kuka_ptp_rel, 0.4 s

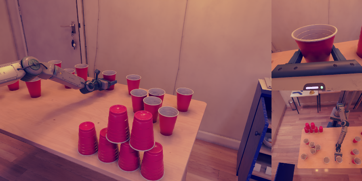R joints -29 88 -35 47 10 -32 -152, 918 236 57, 95 26 -14, 27 -96 0, 75. Torso joints 484. Base. Camera 133 -866 620, 62 66 -43, 74 -67 3

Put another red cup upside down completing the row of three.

PTP_REL {A1 -1.33, A2 -5.08, A3 0.10, A4 8.83, A5 -3.70, A6 -3.77, A7 2.85}
GRIP(71.8)
